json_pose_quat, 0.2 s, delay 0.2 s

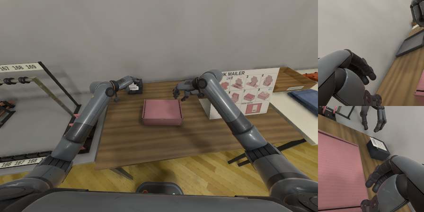R 594 -109 920, 7 8 -99, 52 85 10, 24, tips 17 27 124, 25 68 124, 6 68 124, -14 67 121. L 654 169 935, 42 -32 -85, -64 55 -53, 30, tips 17 -25 123, 26 -71 124, 6 -73 124, -15 -72 121. Base. Head 2 49. Camera 128 3 1381, 65 2 -76, 3 -100 0
{"right": {"position": [0.594, -0.109, 0.920], "rotation": [0.022, 0.271, 0.961, 0.047], "gripper": 0.024, "thumb": [0.017, 0.027, 0.124], "index": [0.025, 0.068, 0.124], "middle": [0.006, 0.068, 0.124], "ring": [-0.014, 0.067, 0.121]}, "left": {"position": [0.654, 0.169, 0.935], "rotation": [0.127, -0.405, 0.872, -0.243], "gripper": 0.030, "thumb": [0.017, -0.025, 0.123], "index": [0.026, -0.071, 0.124], "middle": [0.006, -0.073, 0.124], "ring": [-0.015, -0.072, 0.121]}, "base": [0.000, 0.000, 0.000], "head": [0.032, 0.861]}

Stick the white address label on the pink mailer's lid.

{"right": {"position": [0.609, -0.093, 0.913], "rotation": [-0.001, 0.192, 0.981, 0.002], "gripper": 0.013, "thumb": [0.017, 0.033, 0.124], "index": [0.025, 0.062, 0.124], "middle": [0.006, 0.061, 0.124], "ring": [-0.014, 0.061, 0.121]}, "left": {"position": [0.685, 0.239, 0.911], "rotation": [0.181, -0.476, 0.806, -0.302], "gripper": 0.021, "thumb": [0.017, -0.033, 0.121], "index": [0.026, -0.065, 0.123], "middle": [0.006, -0.069, 0.124], "ring": [-0.015, -0.068, 0.121]}}
